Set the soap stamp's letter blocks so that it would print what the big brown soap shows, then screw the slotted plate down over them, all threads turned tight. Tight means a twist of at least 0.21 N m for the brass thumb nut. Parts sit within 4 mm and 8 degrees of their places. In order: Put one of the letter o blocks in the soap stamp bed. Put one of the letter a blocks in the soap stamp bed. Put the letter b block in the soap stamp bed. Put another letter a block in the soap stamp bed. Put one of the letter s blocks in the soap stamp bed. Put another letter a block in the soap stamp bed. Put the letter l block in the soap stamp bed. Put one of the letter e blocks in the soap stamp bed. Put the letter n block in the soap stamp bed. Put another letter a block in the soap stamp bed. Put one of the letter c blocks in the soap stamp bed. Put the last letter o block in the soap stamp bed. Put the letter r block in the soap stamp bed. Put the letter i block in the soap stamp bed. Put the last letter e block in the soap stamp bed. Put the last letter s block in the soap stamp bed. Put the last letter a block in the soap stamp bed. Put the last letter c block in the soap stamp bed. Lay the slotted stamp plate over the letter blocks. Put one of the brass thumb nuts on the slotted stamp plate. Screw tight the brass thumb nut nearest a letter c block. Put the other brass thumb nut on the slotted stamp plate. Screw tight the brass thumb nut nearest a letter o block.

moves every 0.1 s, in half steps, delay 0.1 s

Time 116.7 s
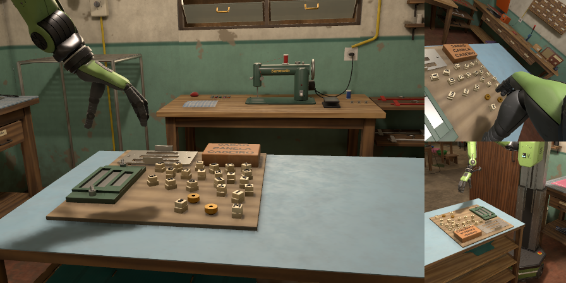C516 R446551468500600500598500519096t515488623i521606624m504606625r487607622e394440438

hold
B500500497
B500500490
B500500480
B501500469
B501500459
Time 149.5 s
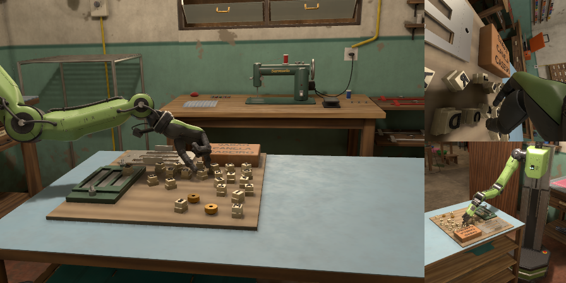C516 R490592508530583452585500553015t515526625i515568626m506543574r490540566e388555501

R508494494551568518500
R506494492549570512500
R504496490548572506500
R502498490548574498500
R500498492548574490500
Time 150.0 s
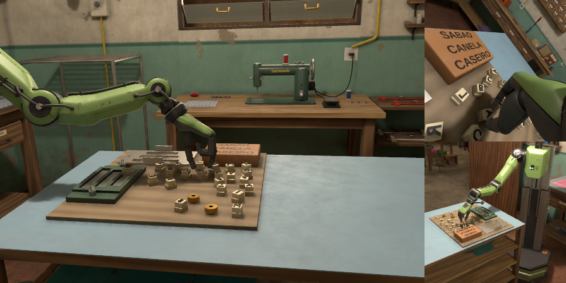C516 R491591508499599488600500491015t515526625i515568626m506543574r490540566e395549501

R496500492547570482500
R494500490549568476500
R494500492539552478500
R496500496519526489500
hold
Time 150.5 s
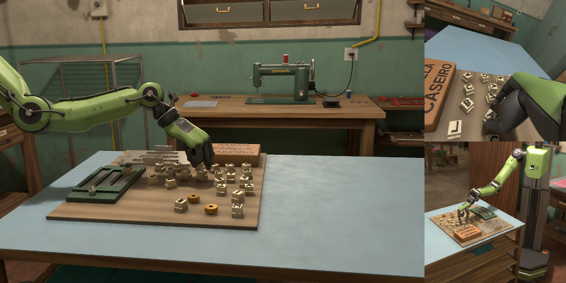C516 R490591507518595524580500440015t515526625i515568626m506543574r490540566e389553496

R500500502500500500500
hold
R500508500
R502524500500498500500
R502528500
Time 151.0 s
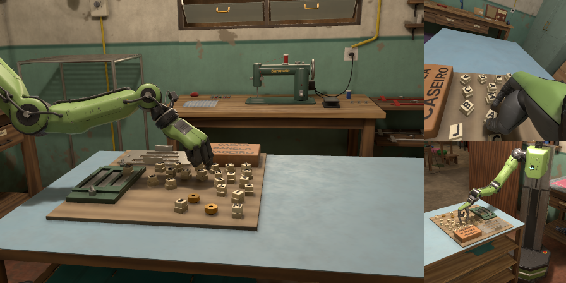C516 R491592507518595524579500439015t515526625i515568626m506543574r490540566e389554497

hold
hold
R498500500
hold
Rt500506500i500494500
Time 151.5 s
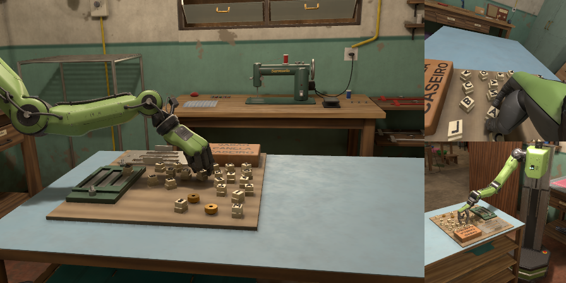C516 R491595507518595524580500440015t515526625i515568626m506543574r490540566e389554497

hold
Rt500506500i500494500
Rt500505500i500494500
Rt500503499i500496499m500500499
Rm500500498r500500498
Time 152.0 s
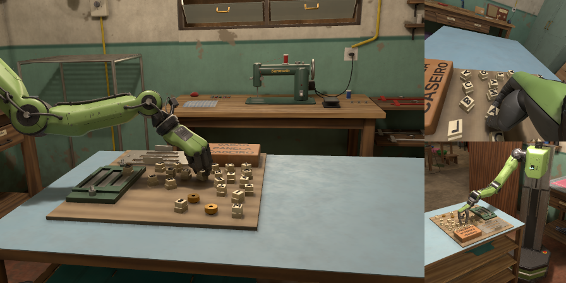C516 R491595507518595524580500440008t515531625i515563626m506543574r490540566e389554497

Rm500500497
Rt501503499r500500498
hold
hold
R502500504486484507500
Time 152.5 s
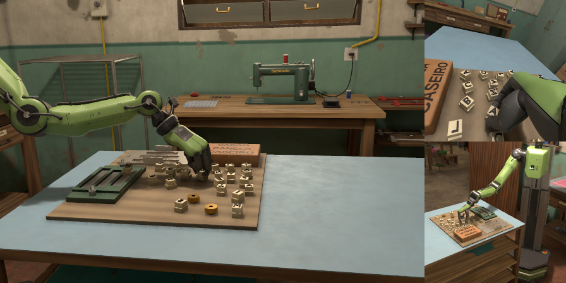C516 R491595507518595524580500440008t515530625i515563626m506543571r490540563e389554497

R504500506475466515500
R506500506469458518500
R504500506469456516500
R502500506471456511500
R500500506470454509500
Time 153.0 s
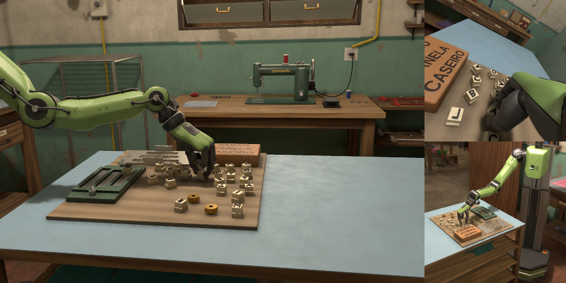C516 R491595508502600504595500468008t515530624i515563626m506543571r490540563e394549501

R500502506470454505500
R500502506472458503500
R498502504482472501500
hold
hold
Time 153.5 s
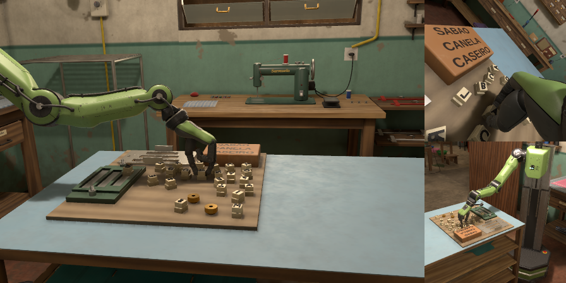C516 R491595508501598482600500501008t515530624i515563626m506543571r490540563e394549502

hold
Rt499502500i500498500
Rt501500500i500500501
Rt500498500i500501500
Rt500497500i500503500
Rt500496500i500504499
hold
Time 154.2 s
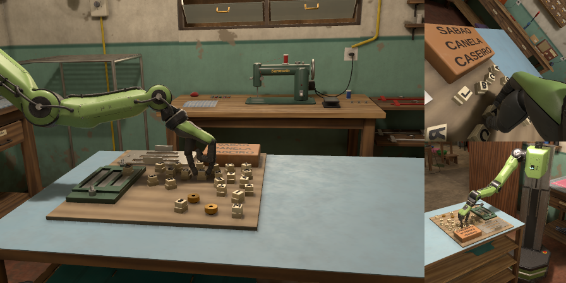C516 R491595508500598483600500501012t515527625i515566626m506543571r490540563e394549502

Ri500503500
Rm500500502r500500501
Ri500501500r500500502
Rm500500502
R500496500
R500488500i500499500m500500501r500500501
R500482500500502500500
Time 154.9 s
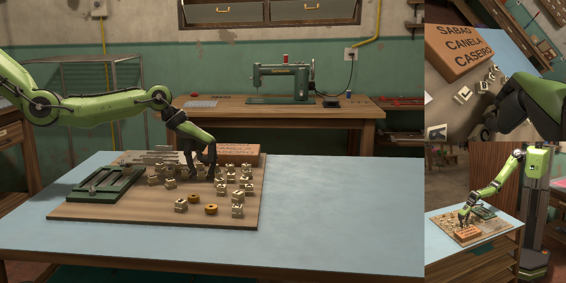C516 R491595508500598483600500501015t515526625i515569626m506543573r490540565e394549502

R500478500504506500500
R500482498510516500500
R502488496518530499500
R502494496518530499500
R500498498510516500500
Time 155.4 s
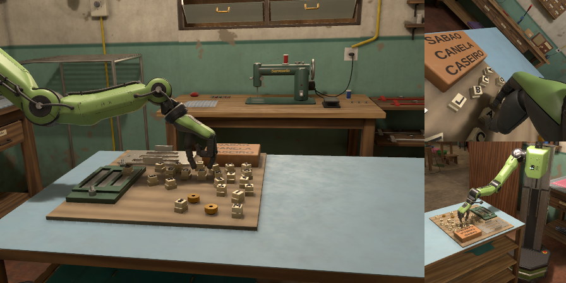C516 R491591508499600492599500485015t515526625i515568626m506543574r490540566e395548501

hold
hold
hold
R500516498
R500530498500498500500
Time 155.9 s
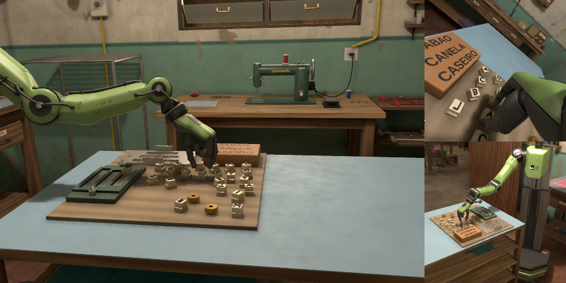C516 R491592508499600494598500481015t515526625i515568626m506543574r490540566e395548501

R500524500
hold
hold
hold
R500500500t500506500i500494500
hold
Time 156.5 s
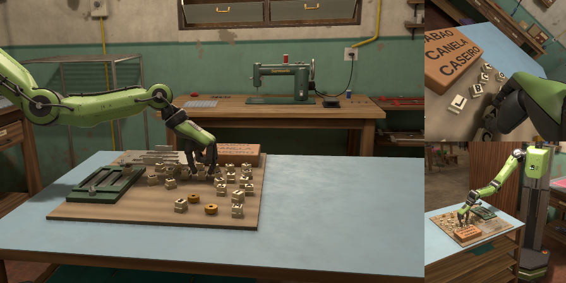C516 R491595507499600494598500482013t516527625i515567626m506543574r490540566e395549501

Rt499506500i500494500
Rt499505500i500493500
Rt500503499i500495499m500500499r500500499
Rm500500498r500500498
Rr500500497
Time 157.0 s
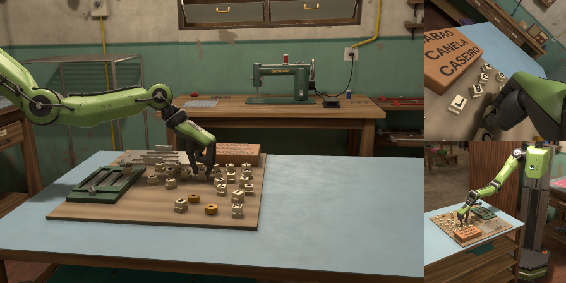C516 R491595507499600494598500482008t515530625i515562626m506543573r490540565e395549501

Ri501498499m500500498
hold
hold
hold
R500472500
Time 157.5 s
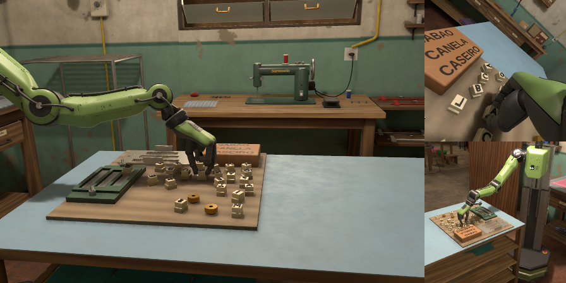C516 R491595507499600494598500482008t515530625i516562626m506543571r490540563e395549501

R494446500500504500500
R468436498500506496500
R434448495498506494500
R400470493498506492500
R377490492498504492500
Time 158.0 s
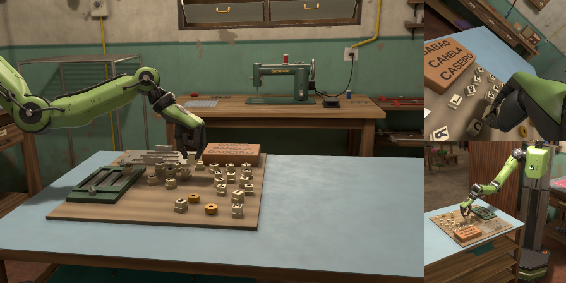C516 R479582506503600493597496478008t515530625i516562626m506543571r490540563e385556494

R367500492496500492500
R369502492496496492500
R382502494498494492500
R398504495498494494500t502503499i500497499m500500499
R420508498498494496500
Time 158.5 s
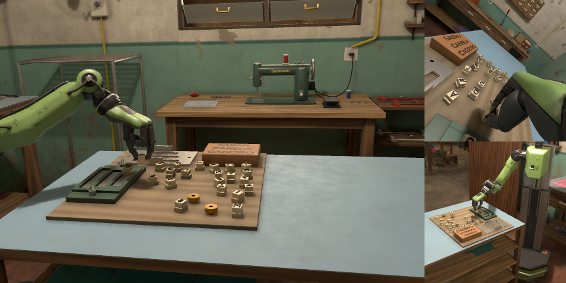C516 R447582504511599490597487481008t515530624i516562626m506543571r490540563e359564476

R444510499500494498500
R470508501500496500500
R490504502500498500500
hold
hold
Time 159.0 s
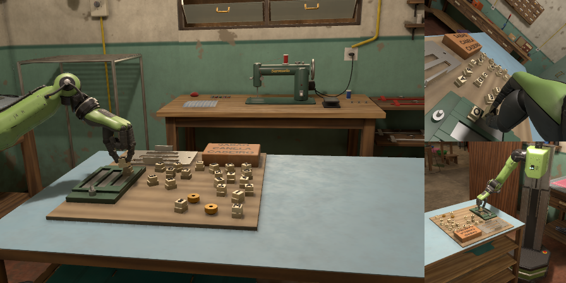C516 R440583504513599491598486484008t517530624i516562626m506543571r490540563e352563471

R500512500500498502500
R498522500500496502500
R498526500
R500524498502498500500t499503499
R500518500
